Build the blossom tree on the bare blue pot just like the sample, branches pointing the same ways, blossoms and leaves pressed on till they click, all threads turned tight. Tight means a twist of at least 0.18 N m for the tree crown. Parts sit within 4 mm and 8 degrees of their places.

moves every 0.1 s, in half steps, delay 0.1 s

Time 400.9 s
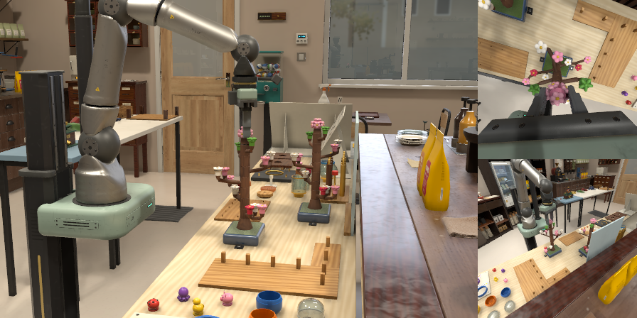C511 R505558620501600499516499401038e419472630

R503498501500500500508
hold
hold
R499502498500492500500
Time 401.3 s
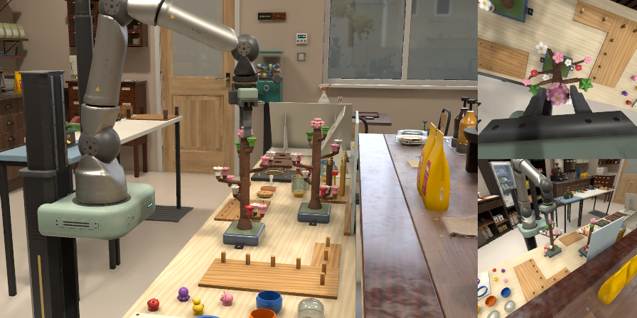C511 R505558620501600499516499401046e419472630

R499502498500456500500
R500500500500416500500
R500500500500398500500
R500500500501396502500
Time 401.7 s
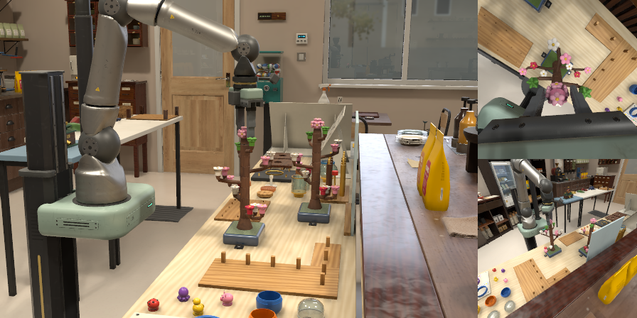C511 R505558620501600500556499417046e419472630

R498500501501398502500
R500500500500396500500
R500500500500396500500
R501500502500396500500
